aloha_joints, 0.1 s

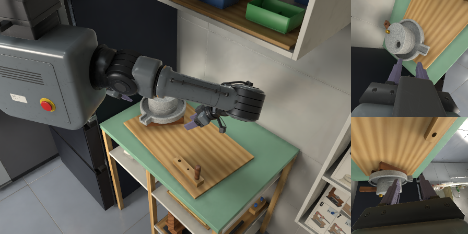R joints 15 83 -49 102 -41 27 24, 351 -367 190, 12 67 -73, -98 18 0, 52. L joints 25 18 -61 118 -42 -76 6, 387 -73 251, 53 -35 -77, -78 15 -60, 38. Torso joints 689. Base. Camera -619 -580 1125, 71 21 -67, 29 -96 1
[0.429, 0.322, -1.060, 2.065, -0.727, -1.320, 0.098, 0.41, 0.254, 1.448, -0.862, 1.772, -0.709, 0.464, 0.417, 0.55, 0.689, 0.000, 0.000, 0.000]

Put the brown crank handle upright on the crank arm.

[0.431, 0.322, -1.061, 2.065, -0.726, -1.321, 0.098, 0.41, 0.107, 1.598, -0.931, 1.831, -0.461, 0.546, 0.433, 0.55, 0.689, 0.000, 0.000, 0.000]
